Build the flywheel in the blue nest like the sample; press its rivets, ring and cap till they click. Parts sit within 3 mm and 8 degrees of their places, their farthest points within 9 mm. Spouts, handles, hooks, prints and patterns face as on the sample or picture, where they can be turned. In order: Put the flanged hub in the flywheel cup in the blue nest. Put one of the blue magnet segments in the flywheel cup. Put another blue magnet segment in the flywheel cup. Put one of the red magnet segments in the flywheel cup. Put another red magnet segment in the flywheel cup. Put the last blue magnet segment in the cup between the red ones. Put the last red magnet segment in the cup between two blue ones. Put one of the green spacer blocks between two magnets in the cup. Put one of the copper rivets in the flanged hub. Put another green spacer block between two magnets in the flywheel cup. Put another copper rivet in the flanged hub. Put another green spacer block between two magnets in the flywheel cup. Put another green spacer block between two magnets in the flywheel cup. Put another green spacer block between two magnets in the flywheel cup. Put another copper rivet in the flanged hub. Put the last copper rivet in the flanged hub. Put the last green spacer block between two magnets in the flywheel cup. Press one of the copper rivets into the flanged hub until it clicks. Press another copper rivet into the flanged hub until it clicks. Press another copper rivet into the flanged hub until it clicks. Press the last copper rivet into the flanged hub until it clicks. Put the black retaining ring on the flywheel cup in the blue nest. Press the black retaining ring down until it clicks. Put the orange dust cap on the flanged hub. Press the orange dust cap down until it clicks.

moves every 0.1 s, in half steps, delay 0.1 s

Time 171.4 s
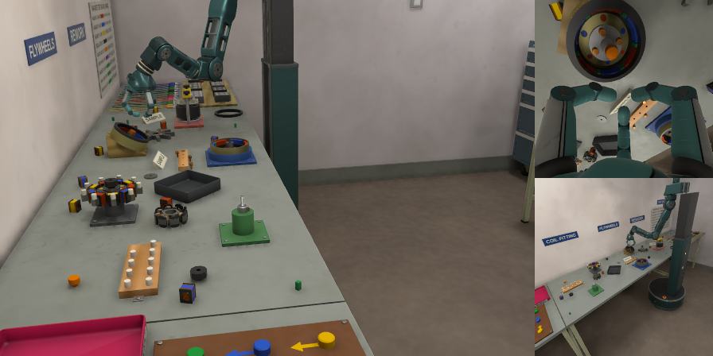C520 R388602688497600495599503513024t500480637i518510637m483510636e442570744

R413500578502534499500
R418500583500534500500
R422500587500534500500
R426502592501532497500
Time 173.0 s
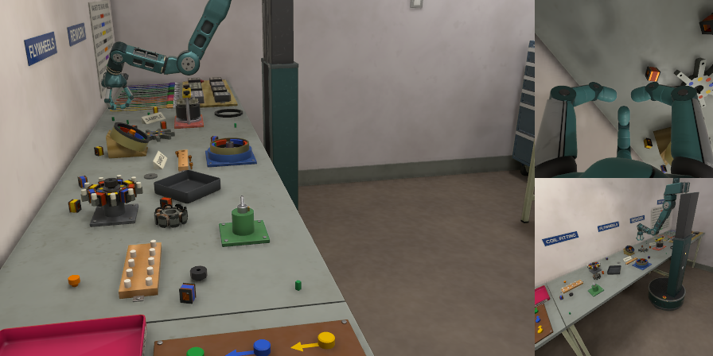C520 R342613771499600498568499427024t500480637i518510637m483510636e420566766

R501520615502532499500
R507520614502532499500
R511520615503532501500
R518520614502530499500
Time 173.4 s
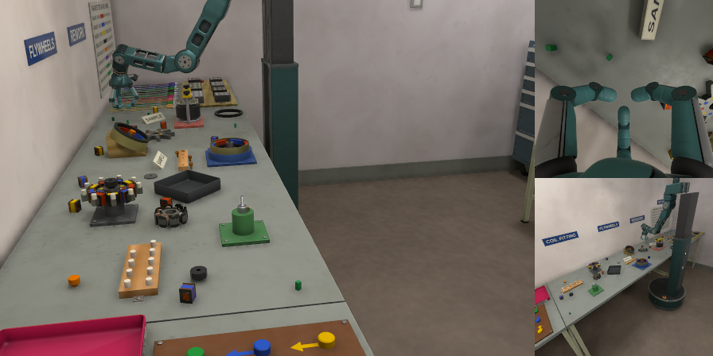C520 R343617795500600498550498413024t500480637i518510637m483510636e418565775

R523520612502530499500
R530520611502530499500
R533520610502532499500
R539518607502530499500
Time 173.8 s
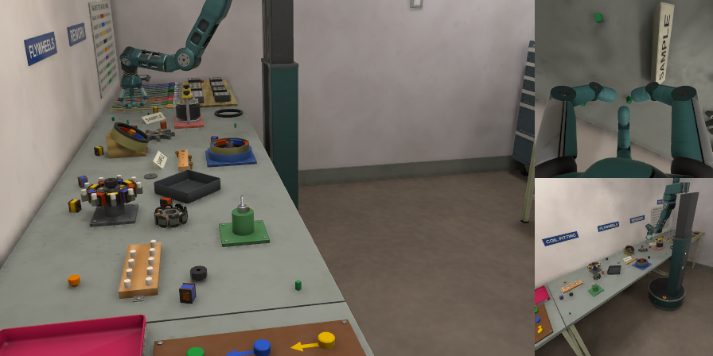C520 R348621818500600499530499405024t500480637i518510637m483510636e417564783

R542518604502530499500
R539516581502524499500
R528512556502516499500
R514506527503508501500
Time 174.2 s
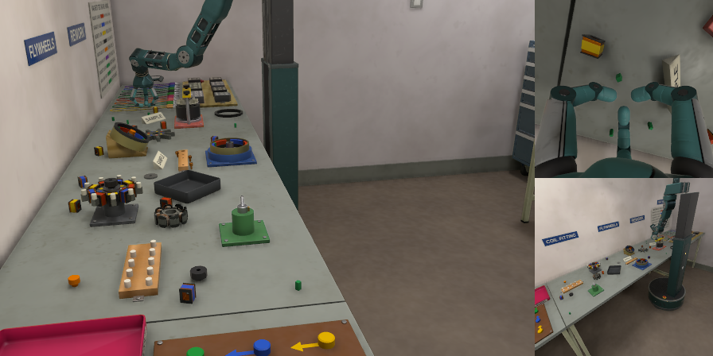C520 R356625837500600499511499401024t500480637i518510637m483510636e418563792

R504502509
hold
hold
hold
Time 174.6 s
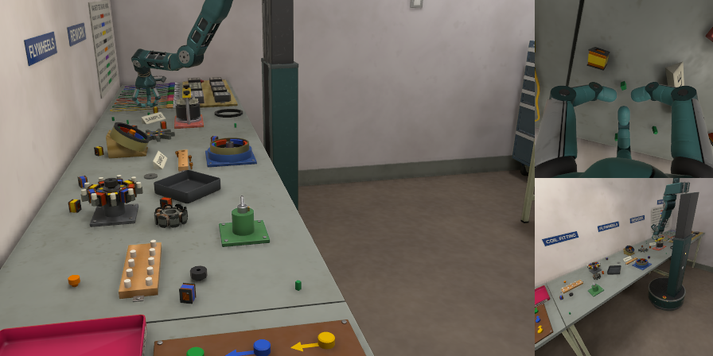C520 R357625840500600500509500400024t500480637i518510637m483510636e418563793

R500504500499484498500
R500508500499470498500
R500512500500462500500
R502514499501462502500
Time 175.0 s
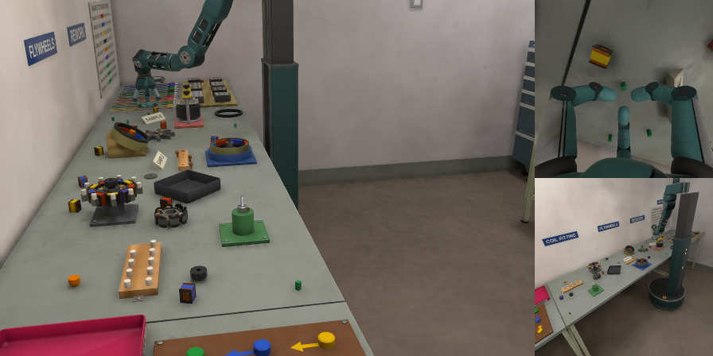C520 R357627840501600500522499402024t500480637i518510637m483510636e419563793

R502518499501462502500
R500520500502464499500
R500526500500476500500
R500528500
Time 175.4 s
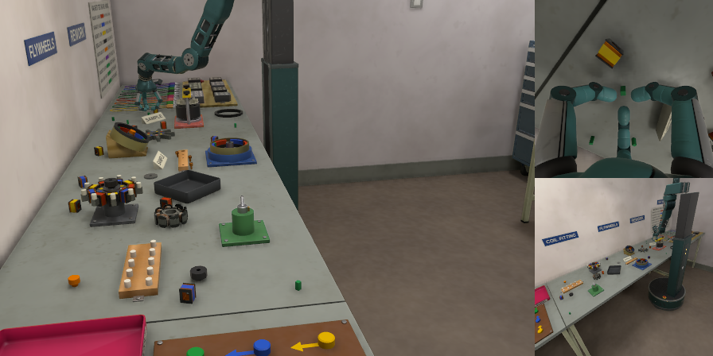C520 R357630840501600501547500412024t500480637i518510637m483510636e423566793

R500526500
R501516502
R500508500
R500502500
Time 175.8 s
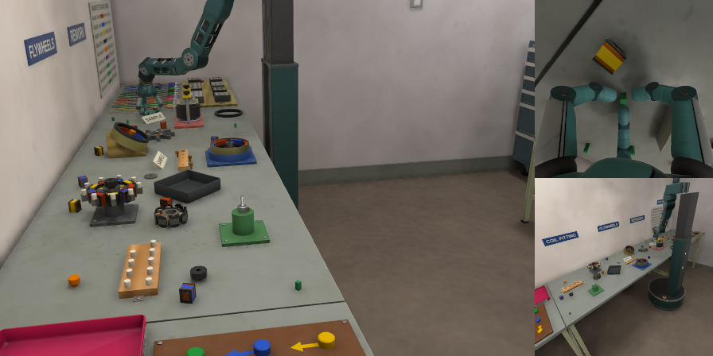C520 R357635840500600500548500412024t500480637i518510637m483510636e423565793

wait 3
Rt500505500i495497500m504498500
hold
Rt500505500i495497500m504498500
Rt500504500i495497500m504497500
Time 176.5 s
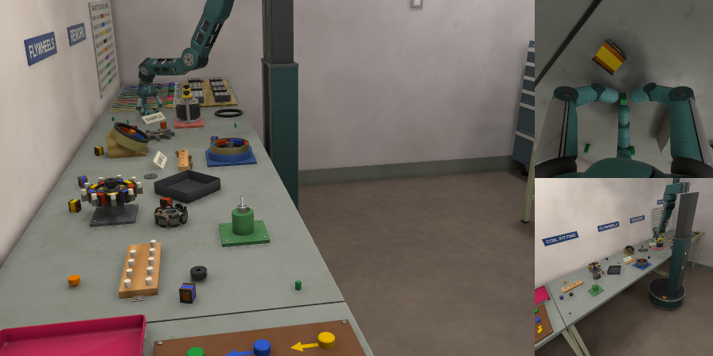C520 R357635840500600500548500412017t500483637i514508637m485509637e423565793

Rt500504500m504497500
Rt500500499i499499499m501499499
Rt500503497i494497495m505497496
Rt500507494i489494491m510494492
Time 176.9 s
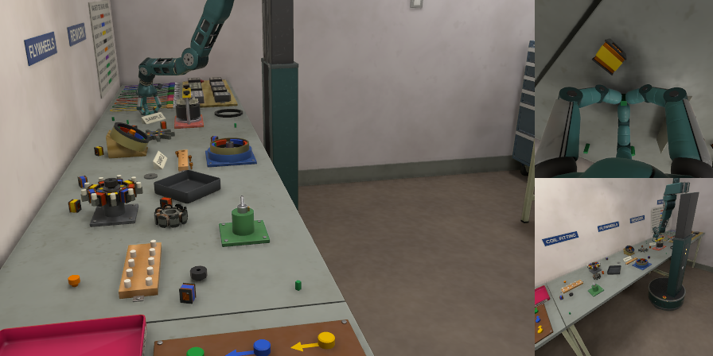C520 R357635840500600500548500412009t500487637i511506637m489507637e423565793

Rt500510494i487493490m512493491
Rt500508495
hold
hold
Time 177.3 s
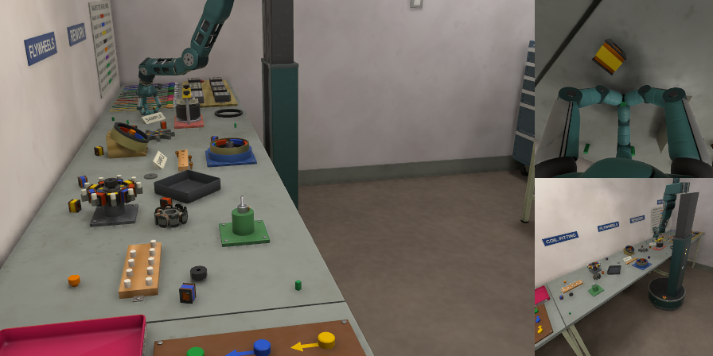C520 R357635840500600500548500412006t500488635i509505635m490506635e423565793

R498478494
R492454486500504500500
R477438460500512500500
R465438432499520498500
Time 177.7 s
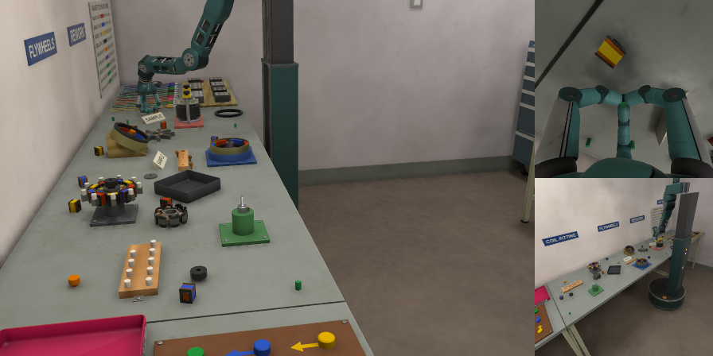C520 R357631839500600500547500412006t500488635i509505635m490506635e423566792

R456452410499526498500
R455470398499528498500
R459480392499530498500
R463480392497530499500
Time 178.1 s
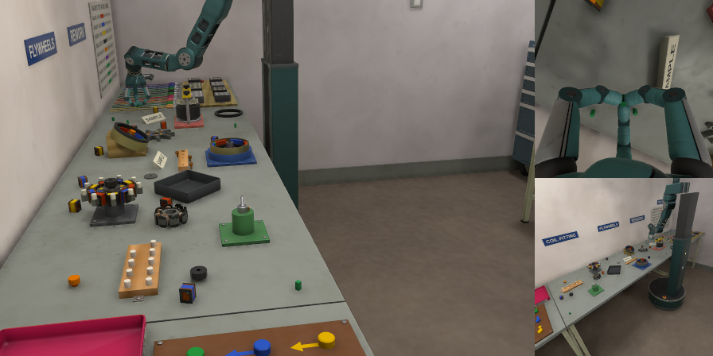C520 R349621822501600500532500405006t500488635i509505635m490506635e417564786

R471480391497530499500
R475480389497530499500
R480480387497530499500
R486480384497530499500
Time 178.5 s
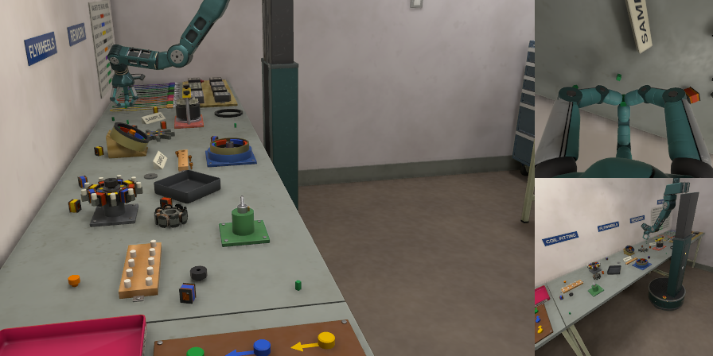C520 R342617799501600499510499401006t500488635i509505635m490506635e409560777

R492480384499530498500
R497480386499530498500
R512480389497528499500
R519480390496526502500
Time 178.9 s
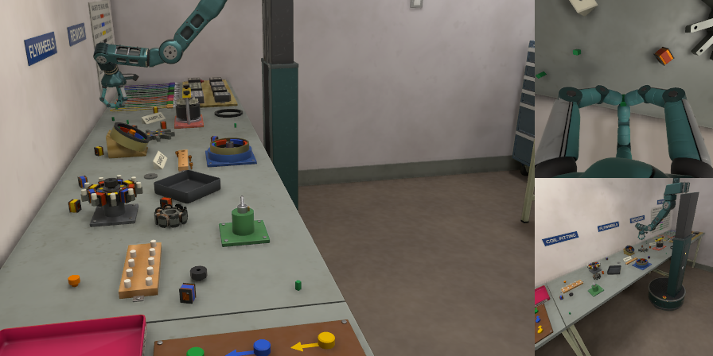C520 R340613775501600498489498401006t500488635i509505635m490506635e403554766

R508480390493518514500
R493482390489510526500
R492484393485504532500
R497482390482504534500
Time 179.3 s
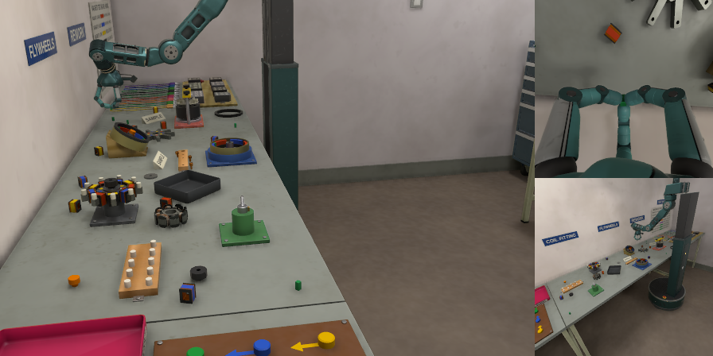C520 R341609752491599495476493403006t500488635i509505635m490506635e405555756

R503484388478508531500i489493492m511493491
R505484387473514524500
R505484389471518519500
R508484390471522512500
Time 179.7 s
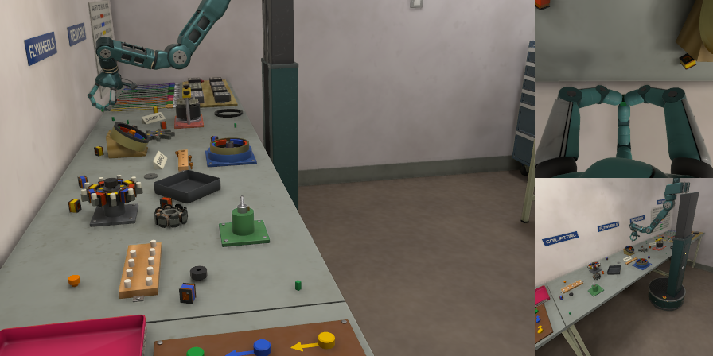C520 R340605728469593482473473407006t500488635i509505636m490506635e412558750

R509486392470524506500
R510486400471526499500
R509490409475528491500
R513496418477530486500
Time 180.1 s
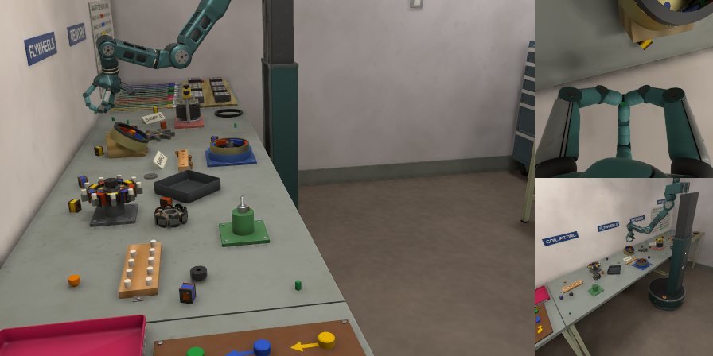C520 R342602706460586470461454421006t500488635i509505636m490506635e413556743

R522498423479530485500
R535500424479530485500
R549498425478532483500i489493491m511492491
R557500430480532483500
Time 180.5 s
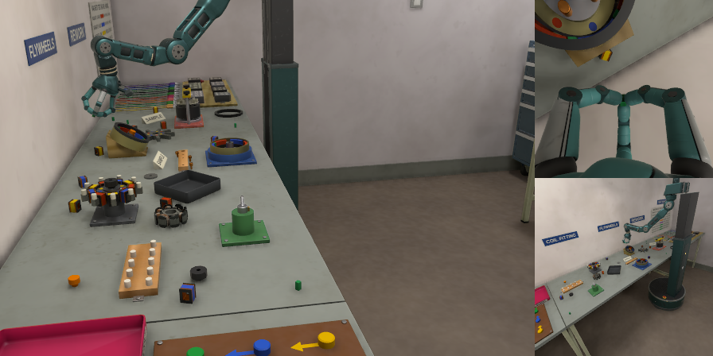C520 R346601689461585465440448439006t500488635i509505636m490506635e411552737

R563500434483530481500
R569500436484530478500
R575500440485530476500i489493491m511492491
R580500447489528474500i489493491m511492491
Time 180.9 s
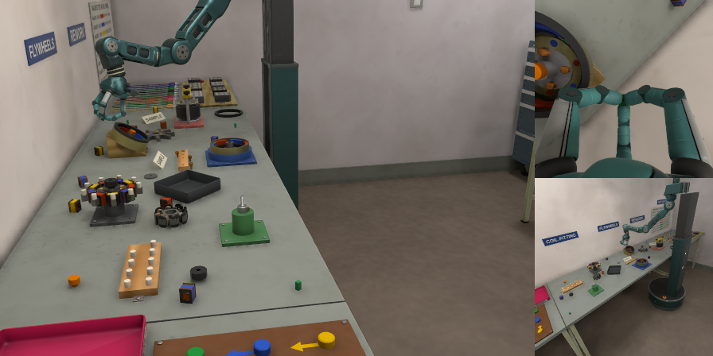C520 R359601675464586463422451461006t500488635i509505636m490506635e415552732

R587500450493528473500i489493491m511492491
R593500454495526472500i489493491m511492491
R602500459498524470500i489493491m511492491
R607502466502522469500i489493491m511492491
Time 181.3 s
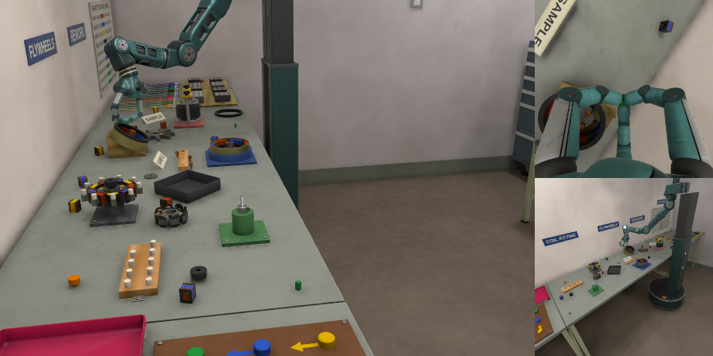C520 R378601664473589464408465481006t500488635i509505636m490506635e421554729

R609508476509518470500i489493491m511492491
R610516484512516473500i489493491m511492491
R612520494516512476500i489493491m511492491
R611522501519510477500i489493491m511492491
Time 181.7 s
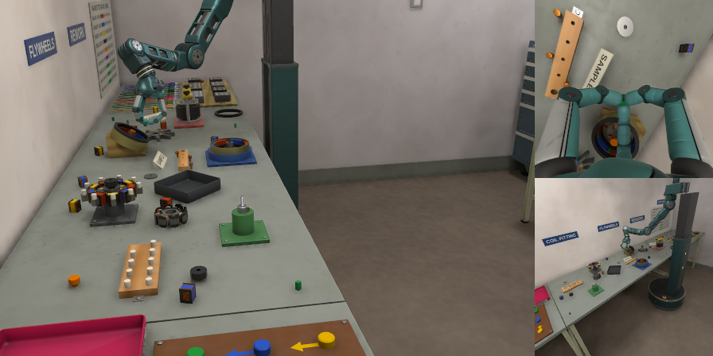C520 R401603658488595472401485494006t500488635i509505636m490506635e428556726

R612522507520508481500i489493491m511492491
R611524512522506484500i489493491m511492491
R611524505517512489500i489493491m511492491
R611526496510520493500i489493491m511492491
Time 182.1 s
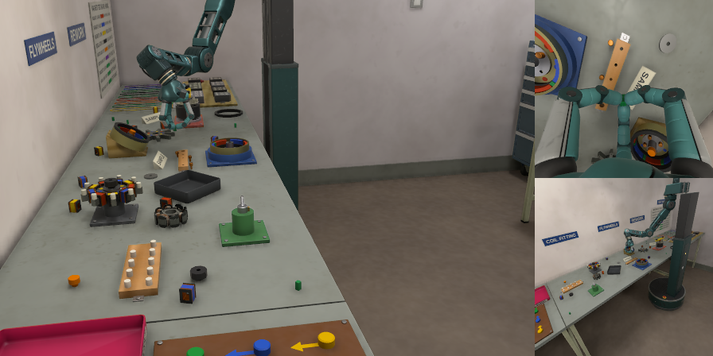C520 R424608659499599486400499499006t500488635i509505636m490506635e437559726

R611526490503528497500i489493491m511492491
R613526489498530496500i489493491m511492491
R612526494498530494500i489493491m511492491
R608526498498530496500i489493491m511492491
